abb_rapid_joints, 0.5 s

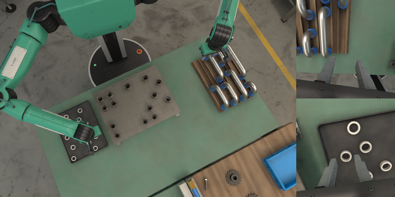R joints 87 43 -102 95 -94 76 -136, 612 -240 899, -1 -1 -100, 14 -99 1, 35. L joints 102 85 -92 121 96 -98 37, 435 442 1077, 0 0 -100, 0 -100 0, 42. Torso joints 662. Base. Camera 784 20 2081, -23 7 -97, 32 95 -1
T_ROB_R: MoveAbsJ [86.7,43.2,-102.0,94.7,-93.9,76.4,-135.8], vmax, fine, tool0;
T_ROB_R: g_MoveTo 35.4;
T_ROB_L: MoveAbsJ [102.2,84.5,-92.0,121.2,96.3,-97.9,37.0], vmax, fine, tool0;
T_ROB_L: g_MoveTo 41.9;
Set_torso [661.9];
Set_base [0.0,0.0,0.0];

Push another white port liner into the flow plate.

T_ROB_R: MoveAbsJ [85.2,43.1,-102.5,94.1,-95.0,75.0,-135.9], vmax, fine, tool0;
